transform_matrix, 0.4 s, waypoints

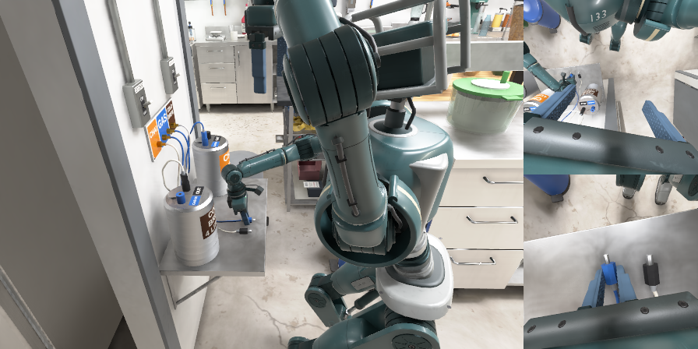R 467 -149 16, -19 -8 -98, -39 92 0, 20. L 260 127 635, 0 0 -100, 0 100 0, 110. Base. Camera 55 682 785, 33 -79 -52, -93 -37 -2
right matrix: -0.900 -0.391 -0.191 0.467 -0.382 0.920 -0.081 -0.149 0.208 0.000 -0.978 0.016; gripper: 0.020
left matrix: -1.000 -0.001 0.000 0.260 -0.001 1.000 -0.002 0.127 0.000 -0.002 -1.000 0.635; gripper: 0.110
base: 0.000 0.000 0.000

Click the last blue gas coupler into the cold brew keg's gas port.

right matrix: -0.919 -0.348 0.183 0.454 -0.347 0.937 0.040 -0.092 -0.185 -0.027 -0.982 0.167; gripper: 0.000
left matrix: -1.000 -0.001 0.000 0.259 -0.001 1.000 -0.002 0.127 0.000 -0.002 -1.000 0.635
